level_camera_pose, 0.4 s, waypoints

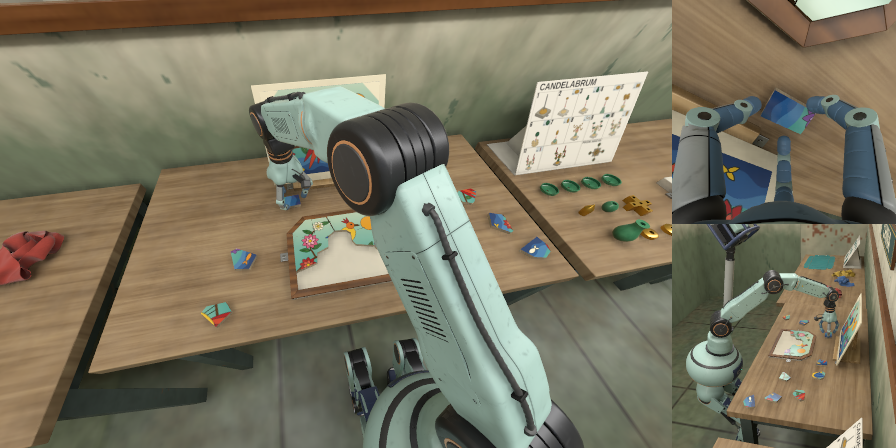R -138 531 475, 0 100 0, -97 0 -26, 59, tips 0 -38 146, 32 19 146, -33 19 147. Base. Head -10 55. Camera 561, 0 82 57, 100 0 0
R466633369500600500403500474059t500500500i500500500m500500500 B500500500 E500500

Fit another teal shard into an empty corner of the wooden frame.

R466637369500600500404500473042t500507500i495497500m507496500
